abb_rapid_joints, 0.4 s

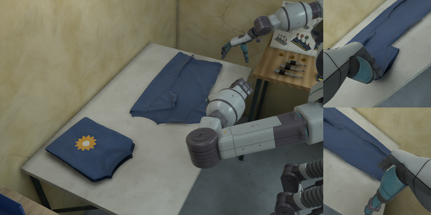R joints 32 96 -18 122 64 -42 39, 604 -462 915, 1 0 -100, 100 10 1, 119, tips 21 -14 152, 30 130 153, 6 130 155. L joints 103 35 -97 130 33 -85 89, 565 -25 843, 0 0 -100, -98 18 0, 0, tips 18 -65 149, 31 -60 154, 4 -63 155. Torso joints 417. Base. Camera 253 1228 1989, 34 -67 -66, -90 -44 -1
T_ROB_R: MoveAbsJ [31.7,95.7,-17.6,122.4,63.6,-42.3,39.1], vmax, fine, tool0;
T_ROB_R: g_MoveTo 119.0;
T_ROB_R: Set_thumb [21.1,-14.0,151.8];
T_ROB_R: Set_index [30.2,129.9,153.5];
T_ROB_R: Set_middle [5.7,130.1,154.8];
T_ROB_L: MoveAbsJ [103.5,35.2,-96.7,130.4,33.3,-84.7,89.1], vmax, fine, tool0;
T_ROB_L: g_MoveTo 0.0;
T_ROB_L: Set_thumb [17.8,-64.5,148.7];
T_ROB_L: Set_index [30.6,-60.2,153.6];
T_ROB_L: Set_middle [3.9,-63.1,154.5];
Set_torso [416.9];
Set_base [0.0,0.0,0.0];

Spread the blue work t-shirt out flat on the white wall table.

T_ROB_R: MoveAbsJ [39.7,93.5,-24.5,122.2,63.3,-44.5,37.7], vmax, fine, tool0;
T_ROB_R: Set_thumb [21.0,-14.3,152.5];
T_ROB_R: Set_index [30.1,130.0,153.7];
T_ROB_R: Set_middle [5.7,130.3,154.8];
T_ROB_L: MoveAbsJ [103.3,35.2,-96.9,130.2,33.2,-84.5,89.1], vmax, fine, tool0;
T_ROB_L: Set_thumb [24.4,-80.8,140.6];
T_ROB_L: Set_index [28.8,-44.6,146.3];
T_ROB_L: Set_middle [6.6,-51.2,149.4];
Set_torso [419.1];
Set_base [0.1,0.0,0.0];
